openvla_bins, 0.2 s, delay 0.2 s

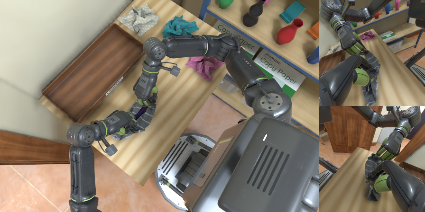R -26 -16 859, 24 46 86, -66 73 -20, 0, tips 16 42 122, 20 55 125, 4 54 124, -13 51 122, -27 53 110. L -106 92 832, 29 41 87, -59 79 -18, 0, tips 16 -45 122, 21 -58 125, 4 -55 124, -13 -51 122, -28 -53 110. Base. Camera 933, 1 -25 -97

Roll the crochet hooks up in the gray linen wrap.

125 125 127 123 134 126 0 128 128 128 128 128 128 128 128 128 128 128 128 128 128 128 125 126 127 123 134 126 0 128 128 128 128 128 128 128 128 128 128 128 128 128 128 128 128 128 128
